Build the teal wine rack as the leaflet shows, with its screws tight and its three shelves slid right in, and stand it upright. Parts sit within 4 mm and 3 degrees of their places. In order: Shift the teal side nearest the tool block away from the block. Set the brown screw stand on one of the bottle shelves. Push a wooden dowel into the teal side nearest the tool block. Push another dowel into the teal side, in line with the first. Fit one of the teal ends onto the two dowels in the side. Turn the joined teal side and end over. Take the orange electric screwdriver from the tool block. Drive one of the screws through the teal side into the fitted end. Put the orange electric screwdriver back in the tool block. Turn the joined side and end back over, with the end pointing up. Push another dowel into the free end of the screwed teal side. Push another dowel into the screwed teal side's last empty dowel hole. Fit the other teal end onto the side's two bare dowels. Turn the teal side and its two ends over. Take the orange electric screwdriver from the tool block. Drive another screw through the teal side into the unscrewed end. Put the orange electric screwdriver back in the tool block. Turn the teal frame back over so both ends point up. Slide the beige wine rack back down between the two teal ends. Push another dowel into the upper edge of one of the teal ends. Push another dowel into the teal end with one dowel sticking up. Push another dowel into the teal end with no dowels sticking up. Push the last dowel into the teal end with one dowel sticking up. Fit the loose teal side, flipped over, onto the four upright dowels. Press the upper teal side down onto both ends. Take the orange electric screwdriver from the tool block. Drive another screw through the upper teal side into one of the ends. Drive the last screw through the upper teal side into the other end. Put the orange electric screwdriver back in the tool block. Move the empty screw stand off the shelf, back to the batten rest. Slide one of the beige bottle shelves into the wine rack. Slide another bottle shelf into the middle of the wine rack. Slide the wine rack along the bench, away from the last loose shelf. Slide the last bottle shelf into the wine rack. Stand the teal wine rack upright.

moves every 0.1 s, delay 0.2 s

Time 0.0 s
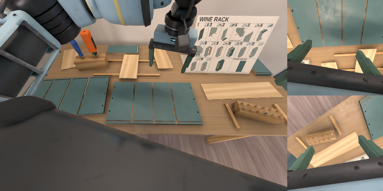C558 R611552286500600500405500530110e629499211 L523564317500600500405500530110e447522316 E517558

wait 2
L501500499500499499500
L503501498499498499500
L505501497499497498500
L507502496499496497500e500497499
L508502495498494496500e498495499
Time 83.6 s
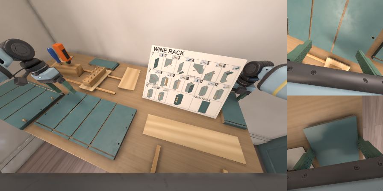C550 R632618341500600500594500467099e628551265 L402594330525597493407526526110e369541259 E500550

R500470500 L513496497504513495500
R499456500 L517494495507518493475
R500448500 L521493494508522492500
R500447500 L522493494508523492485
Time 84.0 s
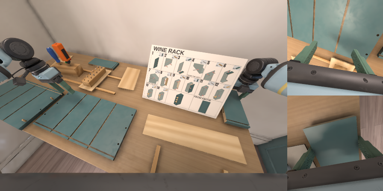C550 R632610341500600501594500467099e630546264 L406592329529595494413529540076e368542258 E500550

R500447500 L523493494508523491500
R500447500e497479504 L522493493507523491496
R499447501e495475505 L522492493508523491500
R499447501 L522493494509523491500
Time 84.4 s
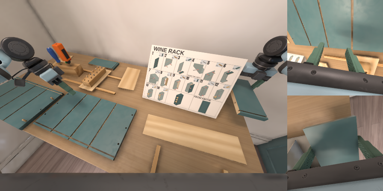C550 R632588341500600501594500467099e630538264 L416589326539592493436532570050e367543258 E500550

R500447500 L522493494510522491500
R500447500 L522493494511521491500
R500448500 L522492494512520491500
R499448500 L522492494513520490500e500501500
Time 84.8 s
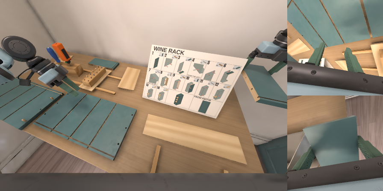C550 R632568341500600501594500467099e628530265 L424586324547588491464529589050e368544258 E500550

R498449500 L522493494513520490500e500501500
R495452499 L522493493512520490500e501504501
R487460498499500501500 L522493493513520491500e501505501
R478468496500499502500e489478500 L522492494514520491500e502504502
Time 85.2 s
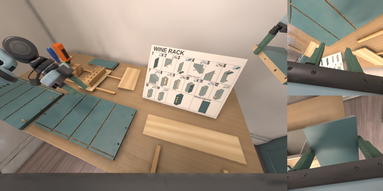C550 R632543341500600501594501467099e619517271 L435583321558581491500512599050e368546258 E500550

R467481494500499503500e501486491 L522492494514519490500
R458490492500499504500e507494490 L522492494515518490500
R451497491500498505500e509503492 L522492494516518490500
R447499491500497506500e506503496 L522492494517517490500
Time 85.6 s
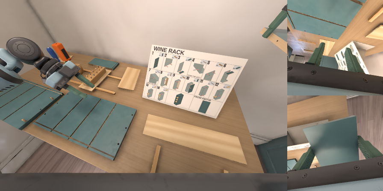C550 R621532339497600502595504468099e618511269 L444579318566574489529489595050e369548259 E500550

R446499491500497506500 L522492494517517490500
R446500491500498506500 L521492494517517490500
R446500491500498506500 L521492494517517490500
R447500491500498506500e496500504 L522492493517516490500
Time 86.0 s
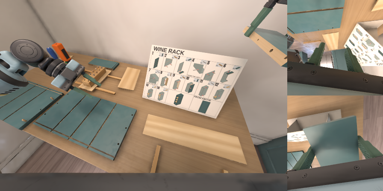C550 R599531336490599503595511471099e620512268 L454576316573567488548461579050e370551260 E500550

R446499491501497506500e495499504 L522492493518515490500
R446499490501497506500e493499506 L521493494519514490500
R446500490500498506500e490499509 L521492494520513490500
R446500491500498506500e488498510 L522492494520513489500
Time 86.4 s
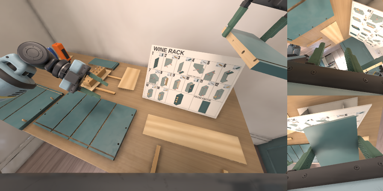C550 R576531332482598504595518474099e618512270 L463572313580559487556436552050e371555261 E500550

R446500491500498506500e486498511 L522492494520513489500
R447500491501498506500e485497511 L521492494519512490500
R447499491501498506500e483497512 L520492494518512491500
R447498490501498506500e481496512 L517493495517511491500
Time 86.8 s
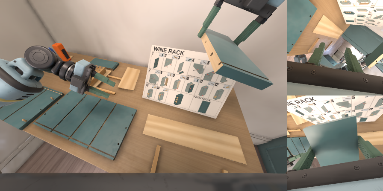C550 R553531328475597505594526477099e612511274 L473569310586549487551416519050e374559263 E500550

R446499490500497505500e479496512 L512496496512507493500
R446499491501497505500e477497513 L507497497506504496500
R447499491501498506500e477497512 L503498499503502499500
R449501491501498506500e476498512
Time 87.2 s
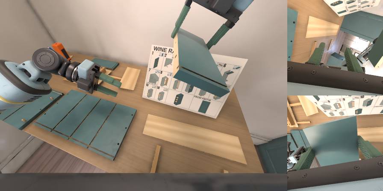C550 R530531324468594506592533481099e603509279 L479566308589543485542410494050e376562265 E500550

R452503492501498505500e476499511
R457508493501498504500e479502510
R469521494500499504500e488508509
R482533496e498514507
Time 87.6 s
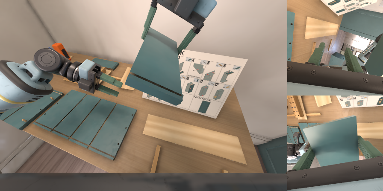C550 R509532321461592508590540484099e593509284 L479566308589543485542410492050e376562265 E500550

R493543498e504519506
R499549500e508523505
R500551500e510525504
R501551499e508525504
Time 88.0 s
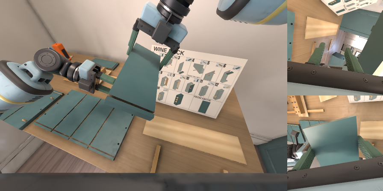C550 R502548320459591508589542485099e594516286 L479566308589543485542410493050e376562265 E500550

R501549499e505524504
R501545499e505523503
R500533499e503516502
R500520499
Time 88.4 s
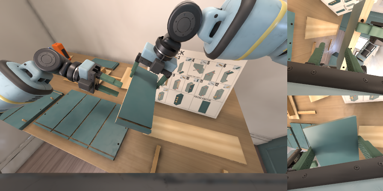C550 R502569320459591508589542485099e596526288 L479566308589543485542410493050e376562265 E500550

R500508499
R501503499
hold
R500499500
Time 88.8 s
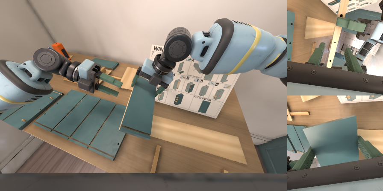C550 R502577320459591508589542485099e597529288 L479566308589543485542410493050e376562265 E500550

L501500499
L504502498500500499500
L509505497
L517508496499500498500
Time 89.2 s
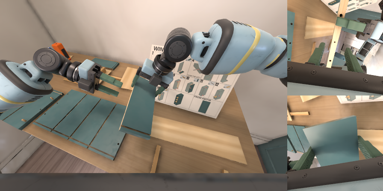C550 R502577320459591508589542484099e597529288 L480566308589542485541409493050e377563265 E500550

L523511495e509506507
L526513494499500498500e510507507
L526512494
L524512494
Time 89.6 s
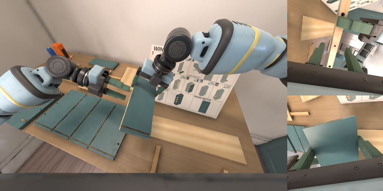C550 R502577320459591508589542484099e597529289 L489571306590540484539408494050e380566268 E500550

L522509496
L516507497
L510504498
L504502499
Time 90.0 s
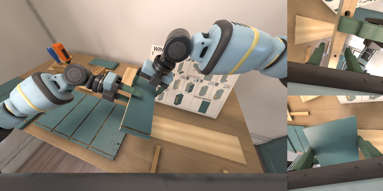C550 R502578320459591508589542484099e597529289 L498575304591539484539408494050e385569271 E500550

hold
hold
hold
L500500500500500500460
L500500500500500500460
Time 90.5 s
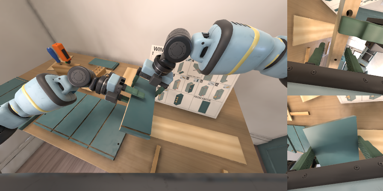C550 R502578320459591508589542484099e597529289 L499575303591539484539408494050e386570272 E500550

L500500500500500500460
L500500500500500500469
R500499500499500501500
hold
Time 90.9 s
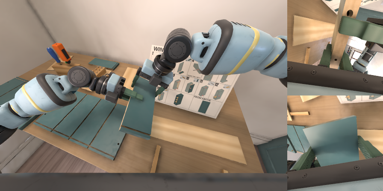C550 R502578320460592507590540484099e596529289 L499576304590540484539408494018e386569272 E500550

L501499500
hold
hold
R499499499500499503505
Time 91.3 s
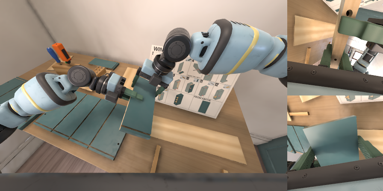C550 R502578320460591507590541484099e596529289 L499576304590541484540409494018e386569272 E500550

hold
R500500499500500501510
R500498499500500501509
R502495500 L500500500500500499500
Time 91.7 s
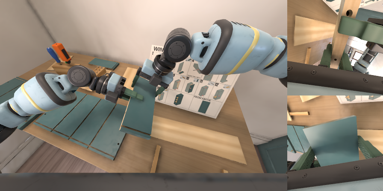C550 R502577320459591508590541484109e596529289 L499576304590540484539408494018e386569272 E500550

R506488499 L500499500
R510480499
R515472497499502500500 L498499500499499500500
R520467496497504499500 L495500500498499501500
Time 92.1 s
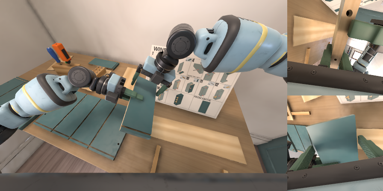C550 R504572319459591508589542485108e599527287 L499576304591539484539408494018e386570272 E500550

R524468495494509498500e512481489 L489500501495497503500
R527471495492514497500 L482500502492494505500e488488494
R529475494490518496500 L473501503487491508500e482483490
R530478493489520495500 L466502503484489510500e481482487
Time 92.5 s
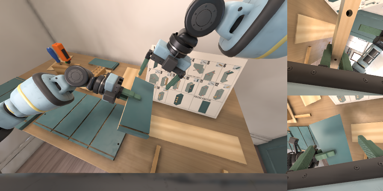C550 R514559317461592506587538470108e605520282 L495576304589542486543410502018e383567270 E500550

R531480493489521494500 L462503503482488512500e480481485
R531479493489522494500 L460503504481488512500e482482485
R531480492490522494500 L460503504481487512500e484482486
R531480492490522493500 L460502504481486512500e485483486
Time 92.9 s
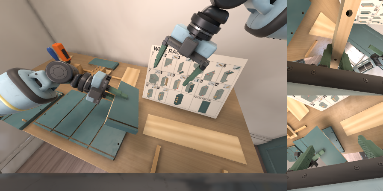C550 R528550314470595502575525439108e610514277 L479577306583554488555423533018e374559264 E500550

R531480493491522493500 L460502503482486512500e487485486
R531480493492522493500 L460502503482485511500e488487485
R528481493492521494500 L460503504483484511500e488487484
R524484494493518494500 L459503504485483512500
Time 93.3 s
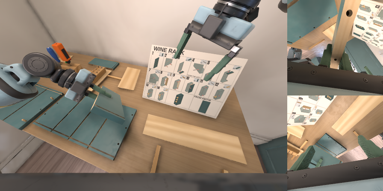C550 R539542311477597498555511417108e613509272 L464578307576564489557443560018e370554259 E500550

R517489497496512496500 L459502504485482512500
R509494498498506498500 L459502504485482511500
R503498499499502499500 L459502504485482511500
L459502504486481512500
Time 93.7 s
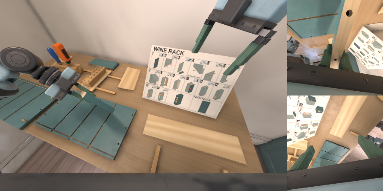C550 R549536309483598494535501406108e616506268 L444580309565575491543473586018e364548251 E500550

L460502503487481512500
R500500500 L460502503488480511500
L459502504489479510500
L459502504490479510500e495493489
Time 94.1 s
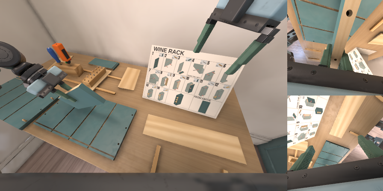C550 R549536309484598494534500406108e616506268 L427581311553584493518497598018e362546247 E500550

L459502504491479511500e496492491
L460501504491478511500
L459501503491478510500
L459501503492478510500
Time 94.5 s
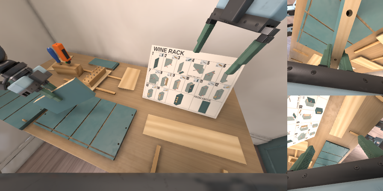C550 R549536309484598494534500406108e616506268 L409583312541591496485512598018e360543243 E500550

L459502503493477510500
L459502504494477510500
L459501504495477510500
L459501504497476510500
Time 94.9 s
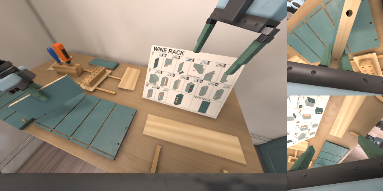C550 R549536309484598494534500406108e616506268 L391584314528596497451517585018e359542241 E500550

L459501504498476510500
L459501503498476509500
L460501503498476509500e499495500
L462504503498478509500
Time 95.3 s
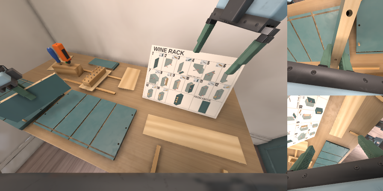C550 R549536309484598494534500406108e616506268 L374584316514599500422511561018e359542240 E500550

L470511503498482508500
L478518502499487506500
L487517501500493503500
L494513500500497501500
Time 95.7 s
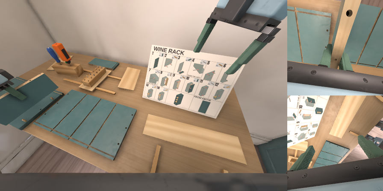C550 R549536309484598494534500406108e616505268 L360589317503600500407503537018e359541240 E500550

L498506500
hold
L500499500500500500500
hold
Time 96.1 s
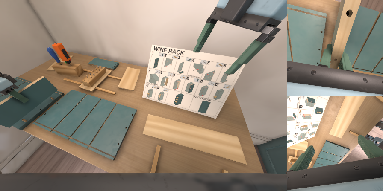C550 R549536309484598494534500406108e616505268 L358593317502600500406502534018e359542240 E500550

hold
hold
L501498500
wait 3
L502500501500500501500
L503501501
L505503501501502501500
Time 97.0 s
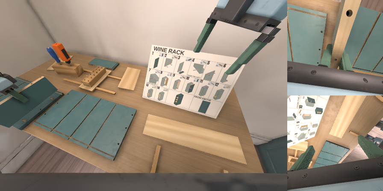C550 R549536309484598494534500406108e616505268 L359593317501600500406501534018e359542240 E500550

L506505501501502501500
L504506501
L502506501500501501500
L501506500
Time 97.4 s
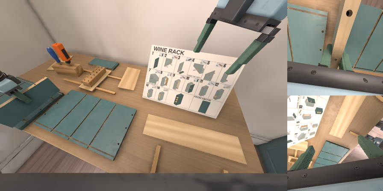C550 R549536309484598494534500406108e616506268 L361595318500600501407500536018e359543240 E500550

L500505500
L500504500
hold
L499504500
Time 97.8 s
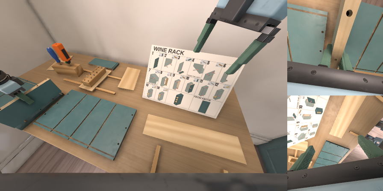C550 R549536309483598494534500406108e616506268 L361597318499600500407499537018e359543241 E500550

hold
hold
L499506499
L499508499
L499511499
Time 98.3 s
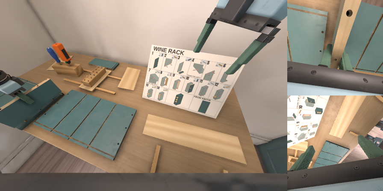C550 R549536309483598494534500406108e616506268 L361597318499600500407499537018e359543241 E500550

L499514500
L499518500
L499521499
L499523499
